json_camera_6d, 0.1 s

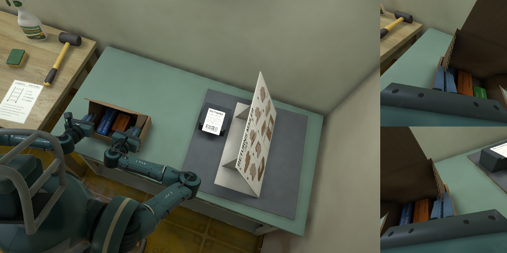R -233 9 1226, 29 -53 79, 92 38 -8, 2. L -439 -49 1246, 19 -57 80, 98 20 -10, 2. Base. Camera 1262, 5 -43 -90
{"right": {"position": [-0.233, 0.009, 1.226], "rotation": [0.258, -0.755, -0.602, 0.921, 0.380, -0.082], "gripper": 0.002}, "left": {"position": [-0.439, -0.049, 1.246], "rotation": [0.103, -0.799, -0.592, 0.976, 0.197, -0.096], "gripper": 0.002}, "base": [0.000, 0.000, 0.000]}

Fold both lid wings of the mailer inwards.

{"right": {"position": [-0.232, 0.026, 1.238], "rotation": [0.195, -0.662, -0.724, 0.928, 0.364, -0.082], "gripper": 0.000}, "left": {"position": [-0.446, -0.035, 1.259], "rotation": [0.086, -0.690, -0.718, 0.973, 0.213, -0.089], "gripper": 0.000}, "base": [0.000, 0.000, 0.000]}
